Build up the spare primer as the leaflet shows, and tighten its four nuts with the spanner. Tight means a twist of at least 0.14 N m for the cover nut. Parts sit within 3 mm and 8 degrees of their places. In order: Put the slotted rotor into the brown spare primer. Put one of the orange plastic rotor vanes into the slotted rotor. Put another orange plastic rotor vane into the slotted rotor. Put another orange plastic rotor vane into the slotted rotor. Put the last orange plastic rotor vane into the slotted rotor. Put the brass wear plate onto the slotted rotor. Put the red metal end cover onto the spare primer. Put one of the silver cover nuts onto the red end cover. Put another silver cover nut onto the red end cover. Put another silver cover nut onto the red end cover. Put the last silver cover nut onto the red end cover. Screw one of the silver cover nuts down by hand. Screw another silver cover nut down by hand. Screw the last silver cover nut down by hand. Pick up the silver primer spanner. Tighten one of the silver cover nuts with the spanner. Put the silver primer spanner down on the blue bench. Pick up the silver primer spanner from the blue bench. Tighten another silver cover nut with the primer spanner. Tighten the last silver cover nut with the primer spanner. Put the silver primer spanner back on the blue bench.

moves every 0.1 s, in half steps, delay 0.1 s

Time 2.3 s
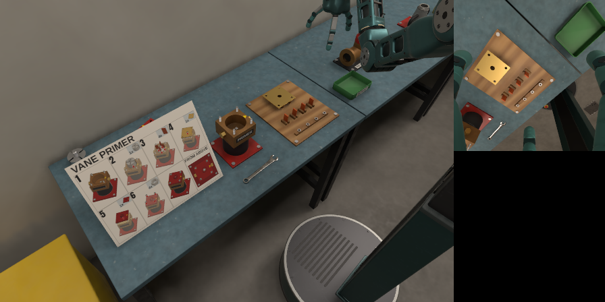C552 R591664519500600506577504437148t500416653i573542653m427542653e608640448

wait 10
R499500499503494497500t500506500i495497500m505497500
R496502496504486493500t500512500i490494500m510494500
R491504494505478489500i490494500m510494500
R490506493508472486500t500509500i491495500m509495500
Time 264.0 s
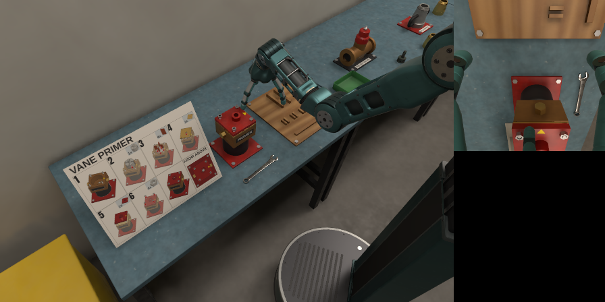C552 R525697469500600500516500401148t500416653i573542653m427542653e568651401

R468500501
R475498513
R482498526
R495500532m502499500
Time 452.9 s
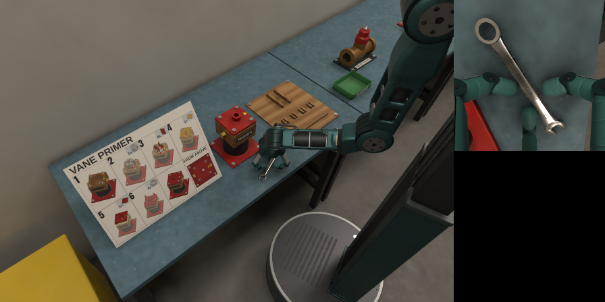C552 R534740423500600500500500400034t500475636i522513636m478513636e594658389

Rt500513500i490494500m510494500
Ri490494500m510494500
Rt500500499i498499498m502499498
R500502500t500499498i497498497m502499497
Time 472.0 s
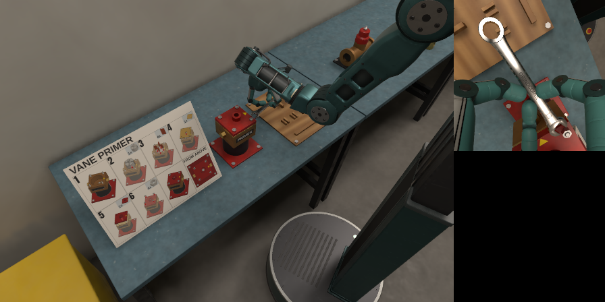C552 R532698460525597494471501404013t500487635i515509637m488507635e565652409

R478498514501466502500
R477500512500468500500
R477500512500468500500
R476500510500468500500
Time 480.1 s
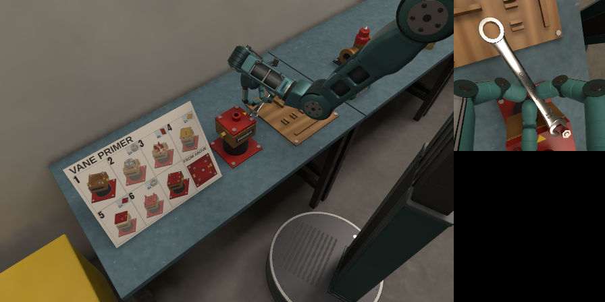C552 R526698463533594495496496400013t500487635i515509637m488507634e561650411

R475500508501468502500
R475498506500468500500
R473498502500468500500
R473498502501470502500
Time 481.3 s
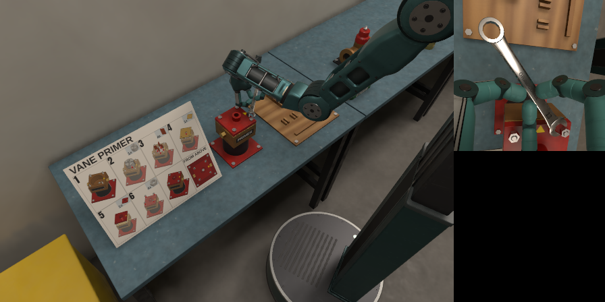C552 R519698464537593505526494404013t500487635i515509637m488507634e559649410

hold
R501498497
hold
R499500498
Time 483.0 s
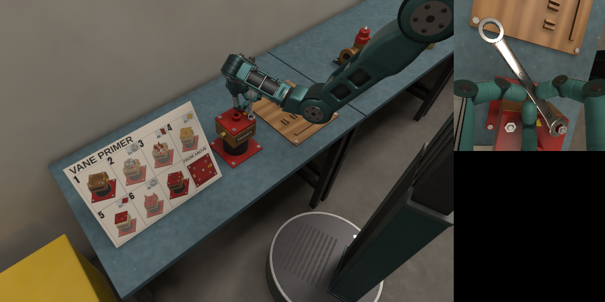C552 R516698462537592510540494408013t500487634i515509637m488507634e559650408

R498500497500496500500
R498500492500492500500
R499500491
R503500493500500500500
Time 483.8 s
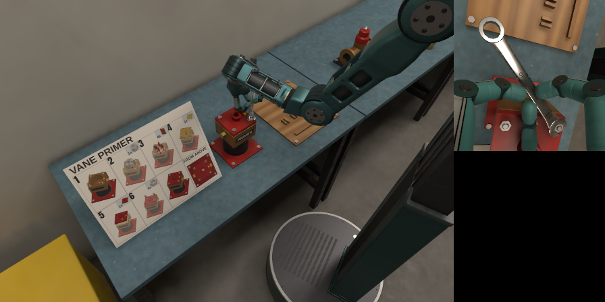C552 R518698461537592508534494406013t500487634i515509637m488507634e560650407

R520500497499530503500
R521498496501530506500
R522498494501530506500
R522500494503530505500
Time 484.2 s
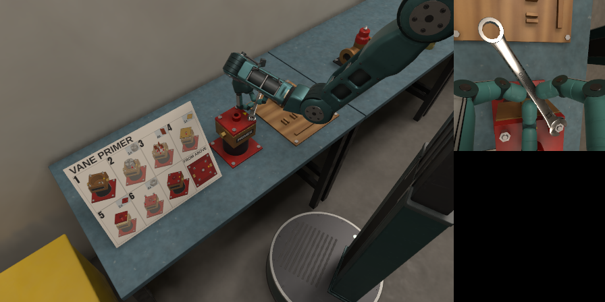C552 R522698460535594500512496401013t500487634i515509637m488507635e561650408

R519500493504530507500
R519498493504530507500
R513498494502518503500
hold
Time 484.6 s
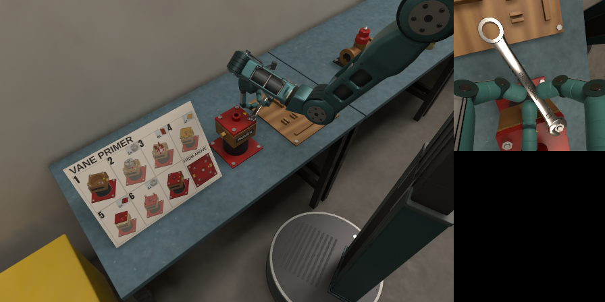C552 R526698458530595496492498400013t500487635i515509637m488507635e562651408

hold
hold
R507500496497512495500
R514500492495524491500
R515500491495528496500
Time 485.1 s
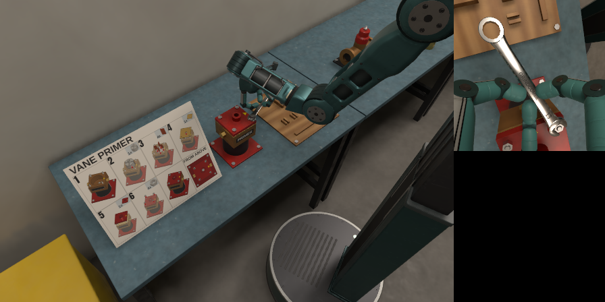C552 R527698458533594493486497401013t500487635i515509637m488507635e560650410

R517500490499528498500
R516500488500528500500
R514498489500526500500
R509498492500516500500
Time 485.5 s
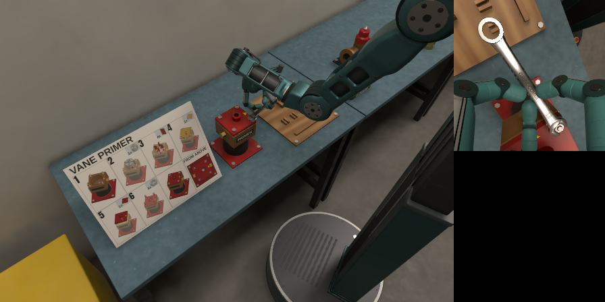C552 R530698456531594485465496406013t500487635i515509637m488507635e560649411

hold
hold
hold
R506500494497512499500
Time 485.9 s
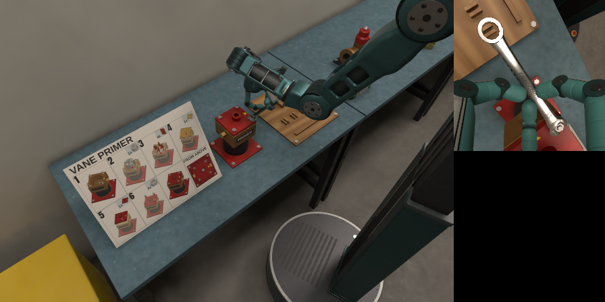C552 R530698455531594483461496408013t500487634i515509637m488507635e560649411

R512500488496522498500
R512500485496526498500
R512500485499524498500
R508500490500516500500
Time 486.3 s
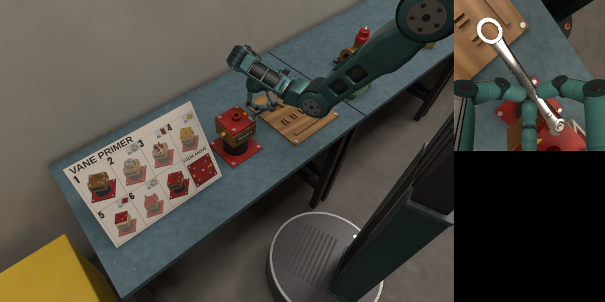C552 R532698452528593476444495417013t500487634i515509637m488507634e560649413

hold
hold
R498500501497490499500
R496502505496484498500
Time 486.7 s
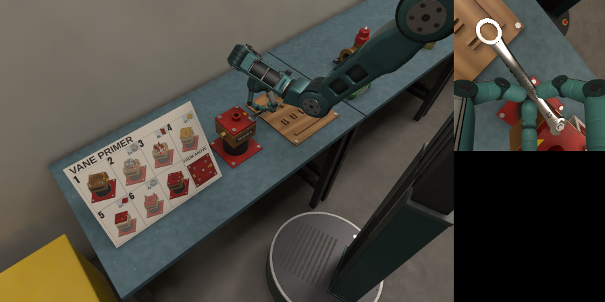C552 R532698452528593475445494417013t500487634i515509637m488507634e560649413

R498500504499488498500
R499498503500494500500
R502498503
R506500506
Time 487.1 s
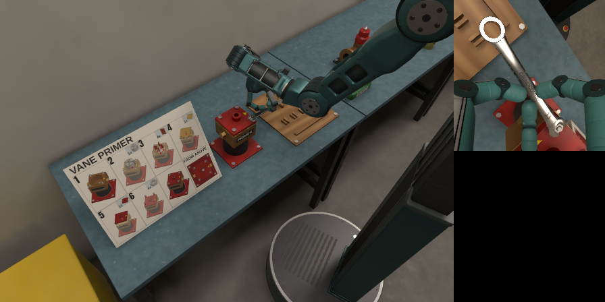C552 R532698453530592476450494414013t500487634i515509637m488507634e559648413

R507500507
R508498509
R511498510
R511500510
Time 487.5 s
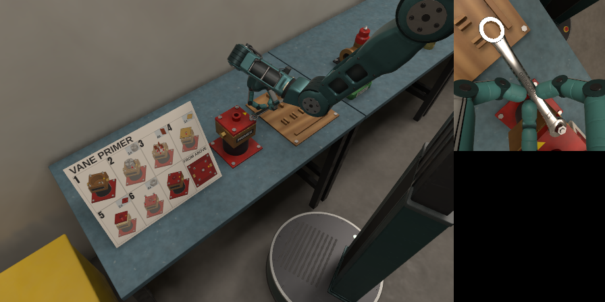C552 R534698455530592476450494414013t500487634i515509637m488507634e560649414

R508500509
R505498509500498500500
R496498512500486500500
R487498517500474500500
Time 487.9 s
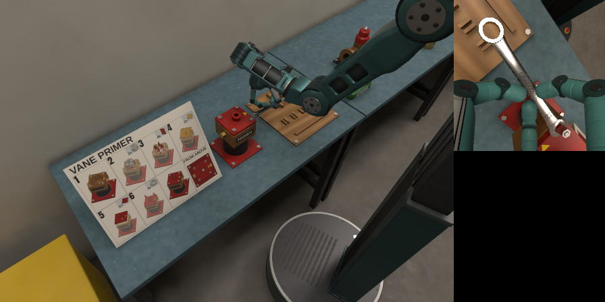C552 R535698457531592477454494412013t500487634i515509637m488507634e560649414

R481498519500468500500
R477500516501466502500
R476500515501466502500
R478500514500468500500
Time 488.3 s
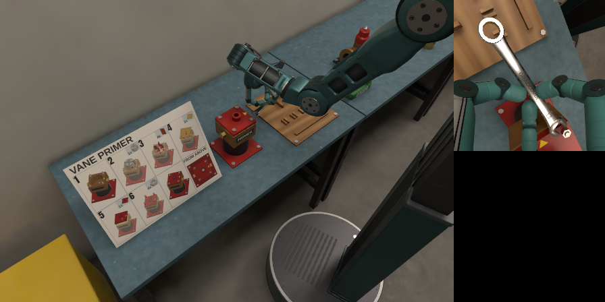C552 R530698461536592486477494403013t500487634i515509637m488507634e559648414

R477498512500468500500
R476498510501466502500
R476500510501466502500
R475500508500468500500
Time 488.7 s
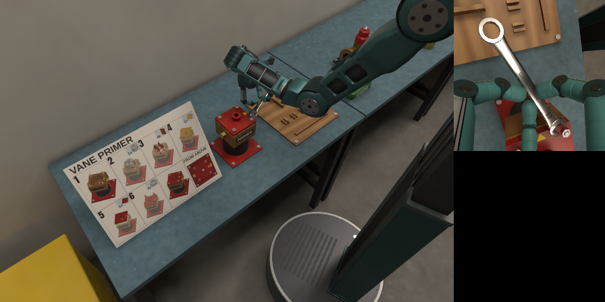C552 R525698464538592496504494400013t500487634i515509637m488507634e558648412

R474500507500468500500
R473500505501468502500
R473500502501468502500
R476498499500468500500
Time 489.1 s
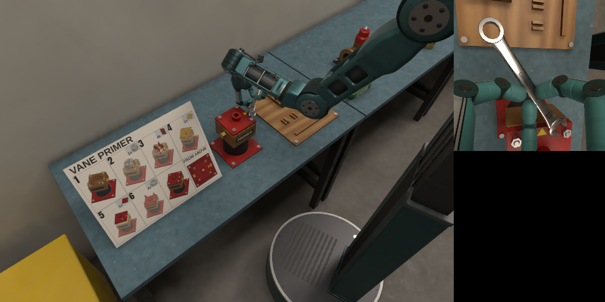C552 R519698465538592504525494403013t500487634i515509637m488507634e558648411

R485498498500480500500
hold
hold
hold
R501502497500498496500
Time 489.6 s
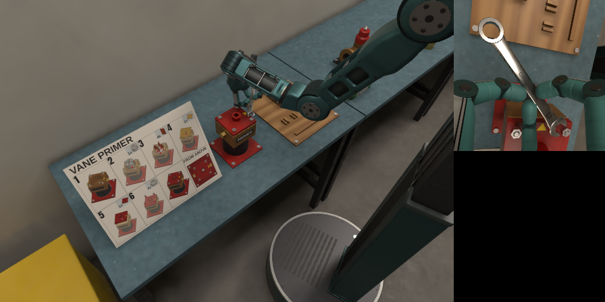C552 R517698465537592508534494406013t500487634i515509637m488507634e558649410

R499502494499496494500
R499502494500498496500
R500500496
R500500496
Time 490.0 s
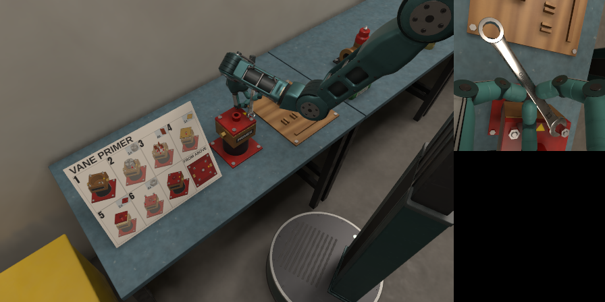C552 R517698464540591508535493407013t500487634i515509637m488507634e557648410

R501500497
hold
R499498498
R496498498500498500500
R494500499500496500500
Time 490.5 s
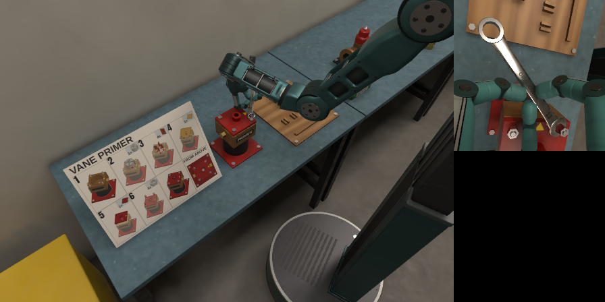C552 R517698464540591508535493407013t500487634i515509637m488507634e557649410

R494500499500494500500
R495500496500492500500
R495500496500490500500
R492500495500486500500
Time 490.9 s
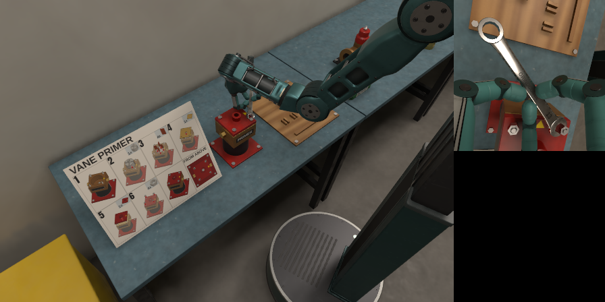C552 R516698463540591510540493409013t500487634i515509637m488507634e558649409

R492500495500486500500
R493500497500488500500
R496498498
hold
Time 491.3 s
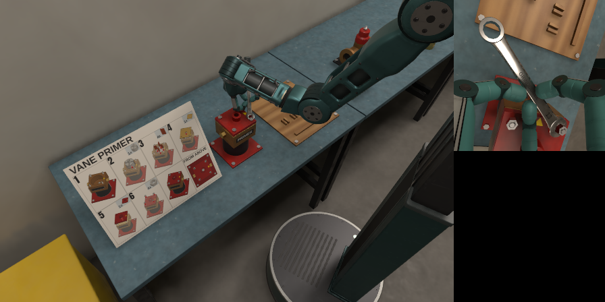C552 R514698463539591514548493413013t500487634i515509637m488507634e559650408

hold
hold
R501500497499496506500
R500500493499492510500
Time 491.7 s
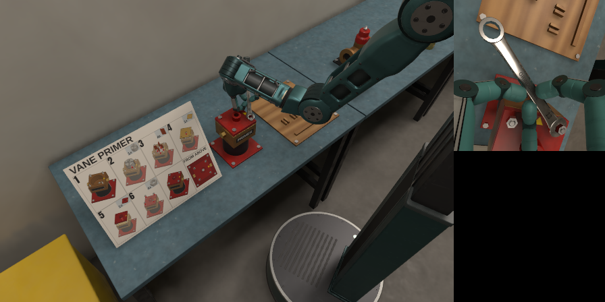C552 R514698462536592514550494414013t500487634i515509637m488507634e559650407

R505500492500498512500
R507498493499504510500
R510500494500508507500
R510500494500510504500
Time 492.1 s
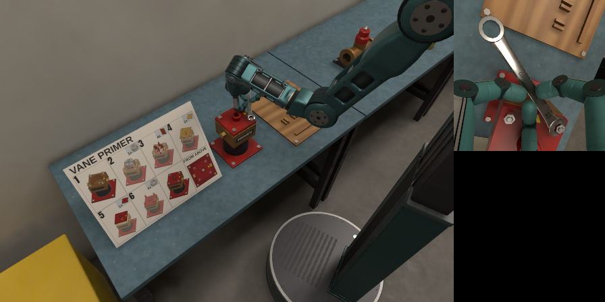C552 R515698461530594514549497413013t500487634i515509637m488507634e563652406

R516502495499520503500
R525502494498528501500
R529502494498532501500
R528502492500534504500
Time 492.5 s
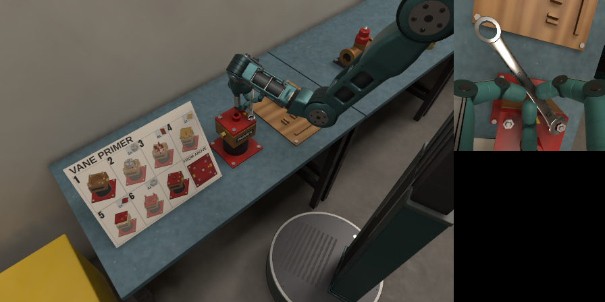C552 R518698461530595508533498405013t500487634i515509637m488507634e563652407

R527502490500534504500
R529502489502534503500
R528502488502534503500
R527502486502532503500
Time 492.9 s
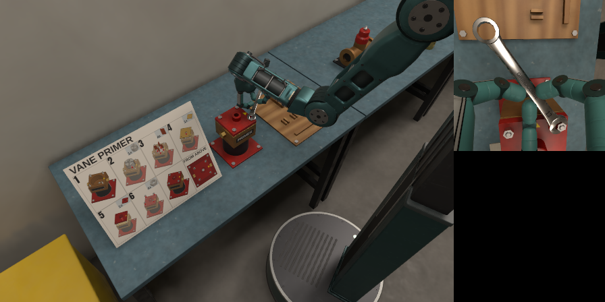C552 R522698461527596503509501400013t500486635i515509636m488507635e564652407

R520502487501520502500
hold
hold
R502504496497492495500
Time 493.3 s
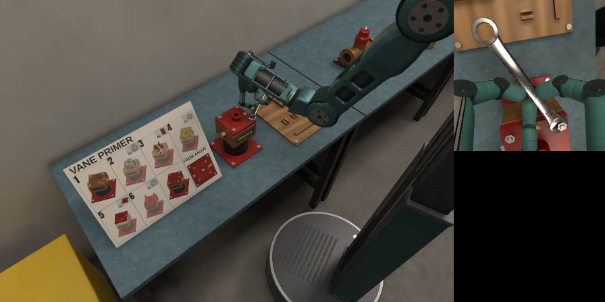C552 R524698460526596501500501400014t500486635i515509636m488507635e564652407

R497504499496484493500
R497502499497486495500
R500500500
hold
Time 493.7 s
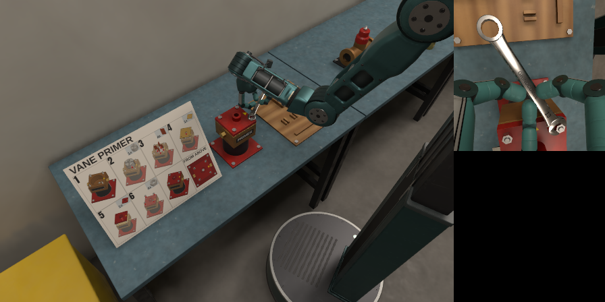C552 R523698460530596502509499400013t500487635i515509637m488507635e563651407

R502500503
R503500505
R504498510
R504498514498500497500
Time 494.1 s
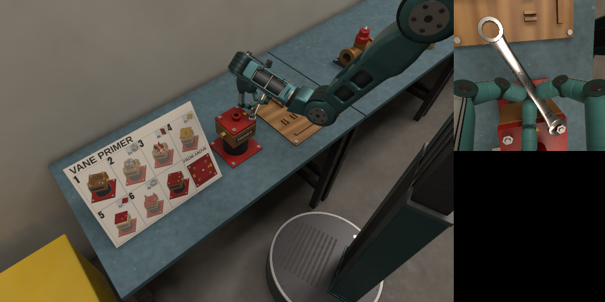C552 R523698461530595502509499400013t500487635i515509637m488507635e563651408

R504498518498502492500
R504500518
R502500515499500498500
R500500507
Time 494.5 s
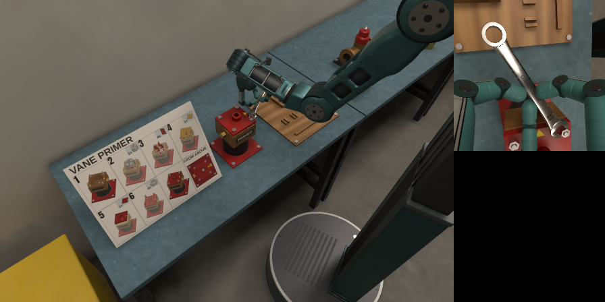C552 R524698464533594500508497400013t500487635i515509637m488507634e561650410

hold
hold
R500498500
hold
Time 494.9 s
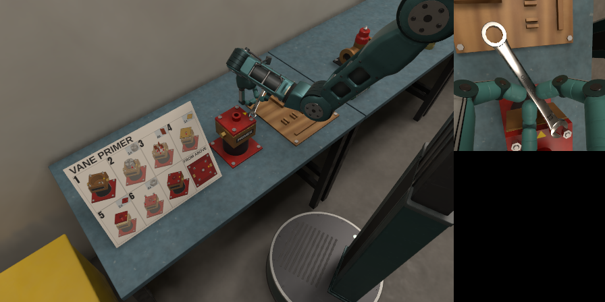C552 R524698464533594500508497400013t500487635i515509637m488507634e561650411

R501494502
R500488500
R499476498500498500500
R493464500499492498500
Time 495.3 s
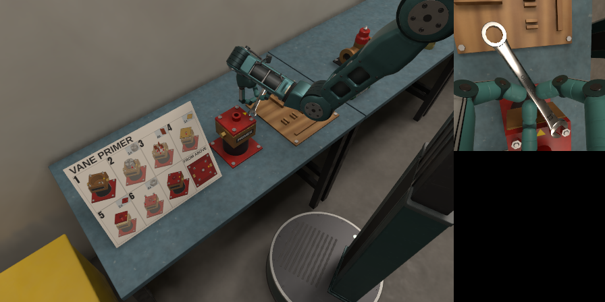C552 R524695465533594500509497400013t500487635i515509637m488507634e561650411

R471458502499482498500
R445460503498474497500
R425476504500468496500
R410492506500466496500
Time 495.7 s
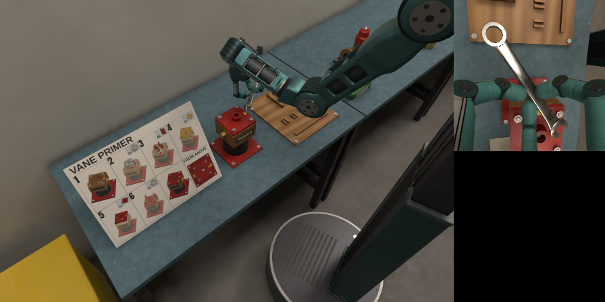C552 R514688465535594505526496404013t500487635i515509637m488507634e554646412

R405500506500466496500
R405500506501466497500
R407502505499466498500
R412506505499466498500
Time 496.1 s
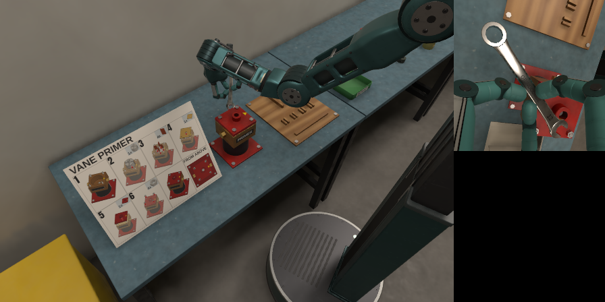C552 R493688467536592514549494413013t500487634i515509637m488507634e541637415

R428524504501470497500
R450542503502474499500
R474544500500482500500
R491534501501490502500
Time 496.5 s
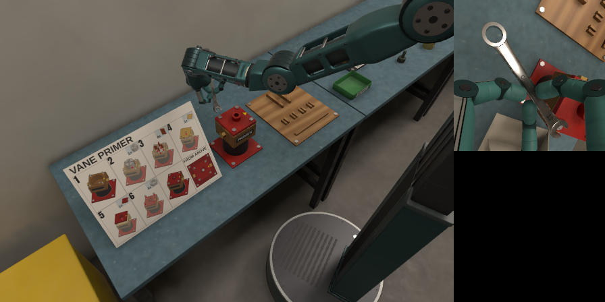C552 R481695467535591521565493424013t500487634i515509637m488507634e532628416

R500518500501496502500
hold
hold
hold
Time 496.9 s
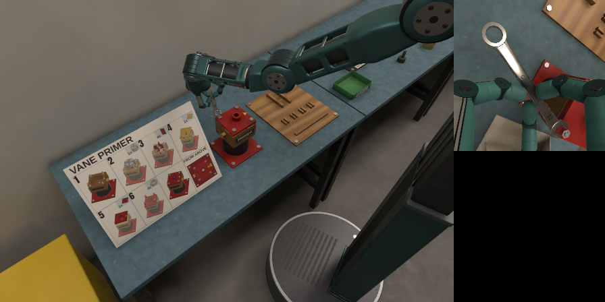C552 R481697467534591522566493425013t500487634i515509637m488507634e532629416

R508502502500510500500t500499501i496498498m501500500
R515504502500518500500
R512504500499514498500
R505500497i496498497
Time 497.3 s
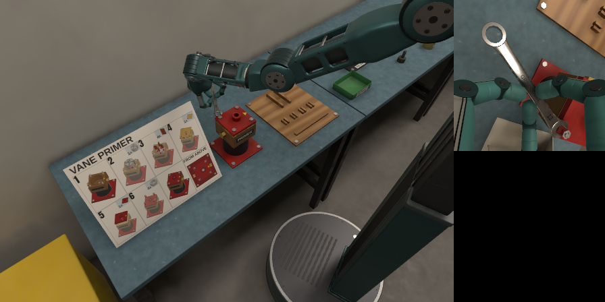C552 R484698467536591519560493420013t500486635i515509637m488507635e532627417

Rt500501499i495497496m502499499
R501500497t500502499i494497496m503498499
R502500499
Rt500501500
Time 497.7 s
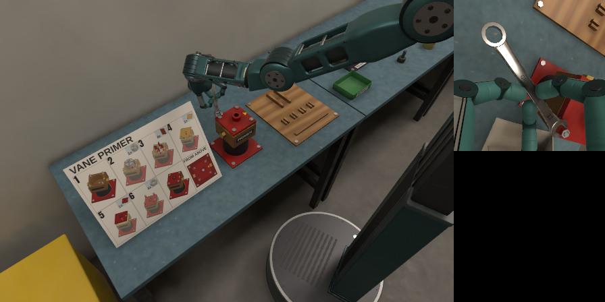C552 R484698467536591518559493420012t500487635i515509637m489507635e532628416

R504500500500502500500m502499499
R507500500500504500500
R507500500500506500500
R507498500500506500500
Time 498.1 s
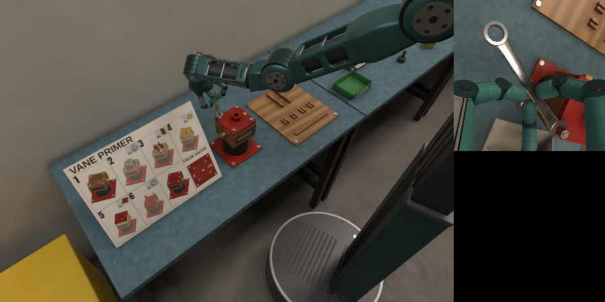C552 R485698467537591517557493418012t500487635i515509637m489507635e532628416

R509498499500510500500
R511500498500514500500
R511500498500514500500
R508500498500510500500
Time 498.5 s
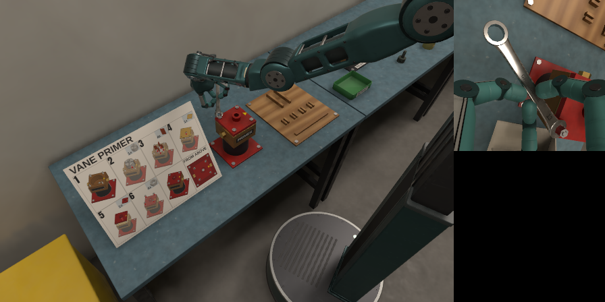C552 R487698467538591514549493413012t500488635i515509637m489507635e532627417

R505500497500506500500
hold
hold
hold
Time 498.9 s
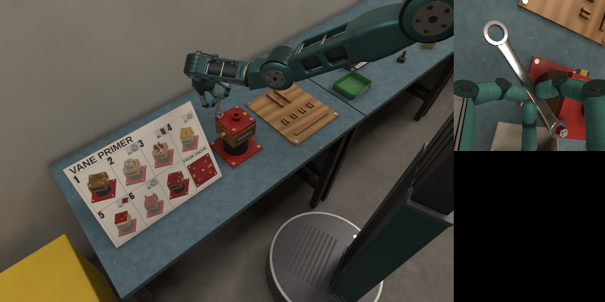C552 R487698467538591513547493412012t500488635i515509637m489507635e532627417

hold
R500498493501500497500
R503498489501502497500
R504498488500502500500
R505500490500502504500
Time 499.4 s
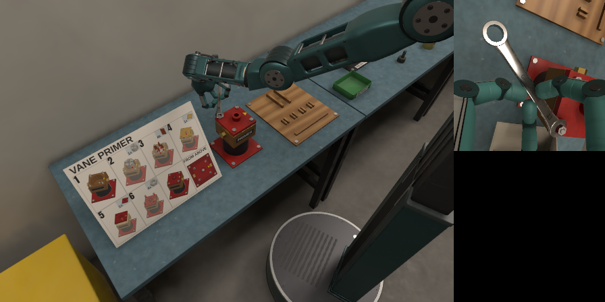C552 R488698465539591513546492411012t500488635i515509637m489507635e532628416

R505498492500502504500
R504500495499502506500
R504500500500506507500
R510500501500512507500
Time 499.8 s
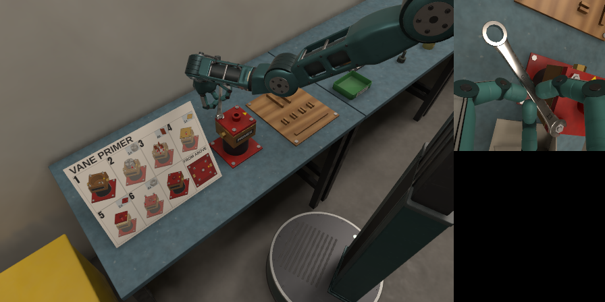C552 R489698464536593512544494410012t500488635i515509637m489507635e535632415

R514498501500520504500
R521498499501528502500
R522500498500532500500
R521500496500532500500
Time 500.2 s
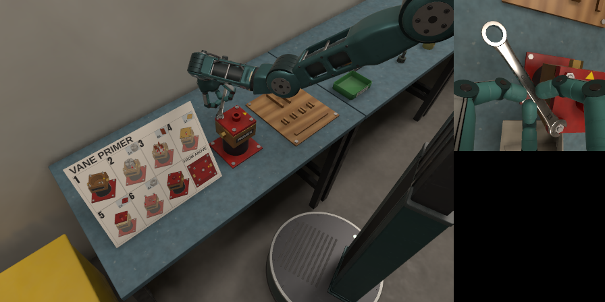C552 R492698464535594505526495404012t500487635i515509637m489507635e536632416

R521500496500532500500
R523500495500532500500
R525500492500532500500
R525500492501532502500
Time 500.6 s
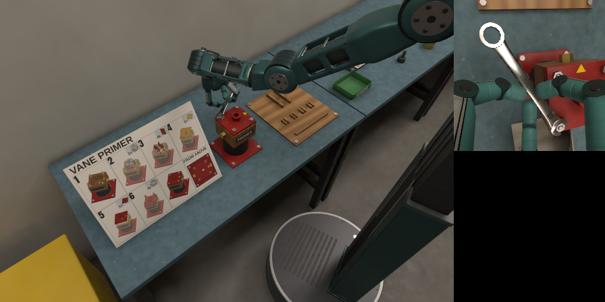C552 R496698463535594497503496400012t500487635i515509637m488507635e535630418

R524500490502532503500
R525500487502530503500
R524502485504530502500
R522502486504530502500
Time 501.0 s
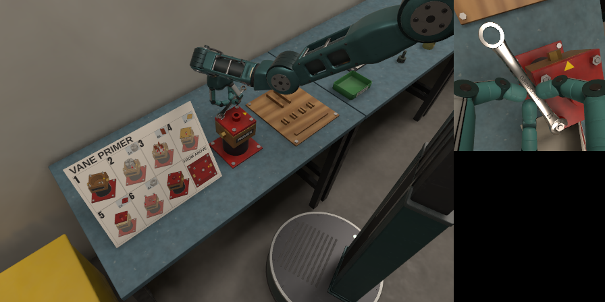C552 R500698461531595492480498402013t500487635i515509637m488507635e537632418

R517502490501520502500
hold
hold
hold
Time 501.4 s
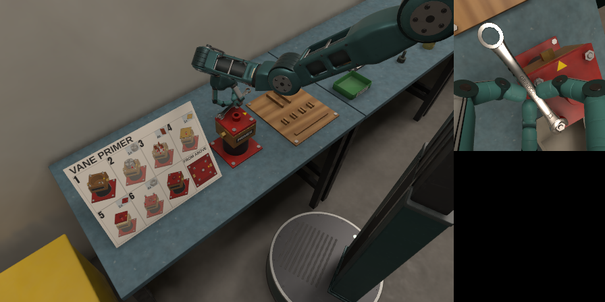C552 R501698460529595490472498404013t500487635i515509637m488507635e538633418

R512502493499508498500
R516502488500518500500
R518502487500522500500
R517504485499520498500
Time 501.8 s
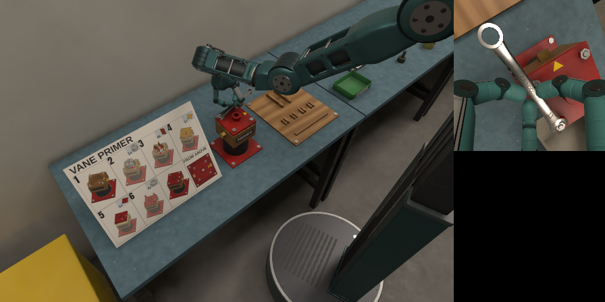C552 R503698459528595487462498408013t500487635i515509637m488507635e538633419

R513502490499512498500
hold
hold
R502502499497490499500
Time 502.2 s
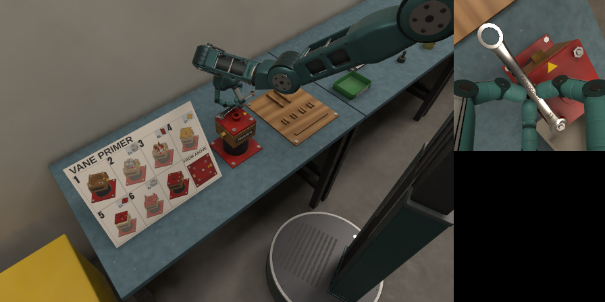C552 R503698458527595485457498410013t500487635i515509637m488507635e538632419

R498502504496480498500
R498502504
R499500503500494500500
R503500505
